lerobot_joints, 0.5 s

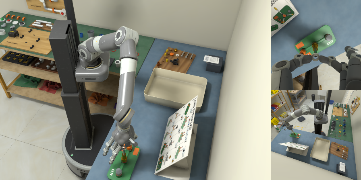R joints 37 51 -47 90 21 68 30, 275 -564 161, -4 -1 -100, -80 -59 3, 20, tips 0 -24 158, 30 100 174, 0 20 160, -30 100 174. Torso joints 829. Base. Camera 337 -1371 1413, 0 70 -71, 100 -1 0
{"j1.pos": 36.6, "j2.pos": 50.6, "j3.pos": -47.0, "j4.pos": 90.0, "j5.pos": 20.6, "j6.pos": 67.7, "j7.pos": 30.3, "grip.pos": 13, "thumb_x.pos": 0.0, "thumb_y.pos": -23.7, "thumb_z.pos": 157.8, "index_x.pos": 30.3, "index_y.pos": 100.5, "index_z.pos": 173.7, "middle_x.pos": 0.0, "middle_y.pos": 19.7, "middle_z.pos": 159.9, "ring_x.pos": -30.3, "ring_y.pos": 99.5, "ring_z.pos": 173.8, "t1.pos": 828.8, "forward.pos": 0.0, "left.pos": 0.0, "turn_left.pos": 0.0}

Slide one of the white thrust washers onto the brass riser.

{"j1.pos": 37.9, "j2.pos": 53.7, "j3.pos": -45.0, "j4.pos": 90.5, "j5.pos": 24.3, "j6.pos": 63.5, "j7.pos": 30.2, "grip.pos": 3, "thumb_x.pos": 0.0, "thumb_y.pos": -20.6, "thumb_z.pos": 156.9, "index_x.pos": 30.3, "index_y.pos": 100.1, "index_z.pos": 173.9, "middle_x.pos": 0.0, "middle_y.pos": 15.4, "middle_z.pos": 157.5, "ring_x.pos": -30.3, "ring_y.pos": 99.4, "ring_z.pos": 173.8, "t1.pos": 828.8, "forward.pos": 0.0, "left.pos": 0.0, "turn_left.pos": 0.0}
